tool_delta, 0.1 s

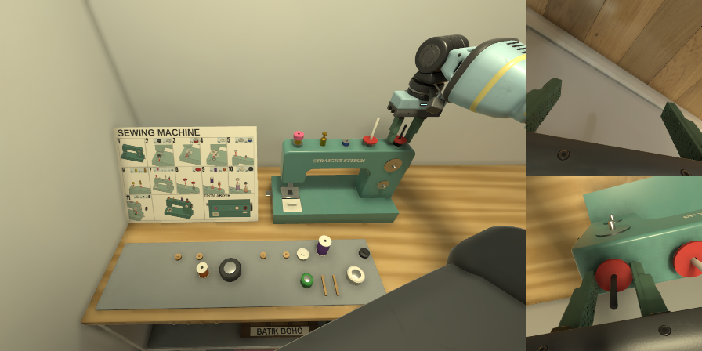R 375 352 531, -1 100 0, -100 -1 -2, 37. L -318 1017 -243, -12 99 -2, 37 3 -93, 110. Base. Head -22 43. Camera 1389, 0 68 73, 100 0 0

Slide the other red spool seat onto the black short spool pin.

R500500500500500500510 B500500500
